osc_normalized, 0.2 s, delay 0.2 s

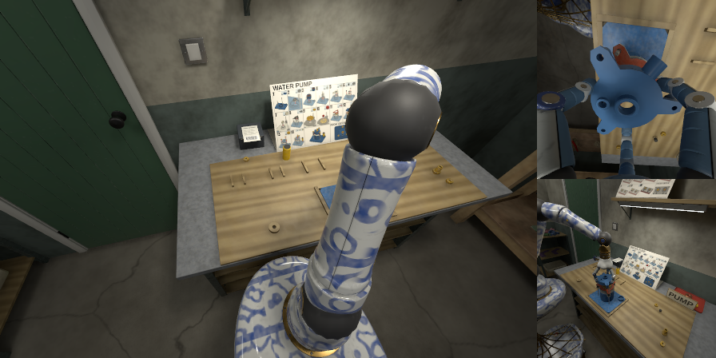R 365 -312 195, 0 -1 -100, 91 -42 0, 89, tips 0 -54 146, 47 27 146, -42 25 146. Base. Camera 15 131 704, 62 -17 -77, -26 -97 0

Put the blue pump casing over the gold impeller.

[0.009, 0.002, -0.045, 0.000, 0.000, 0.000, -0.04, 0.000, 0.000, 0.000, 0.000, 0.000, 0.000, 0.000, 0.000, 0.000, 0.000, 0.000, 0.000]
